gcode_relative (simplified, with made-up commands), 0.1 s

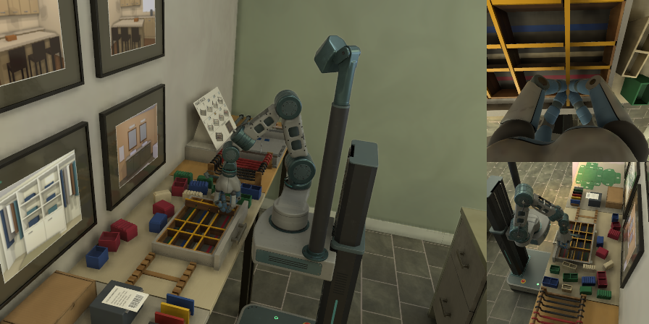R 338 -84 860, 2 -1 -100, -71 -70 -1, 7, tips 0 -13 156, 13 0 157, 0 13 156, -13 0 156. Base. Camera -83 1344 1749, 22 -88 -41, -96 -28 7

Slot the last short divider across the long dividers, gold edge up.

G91 G1 X0.9 Y0.9 Z-0.8 A-0.1 B0.3 C0.3 S0.0
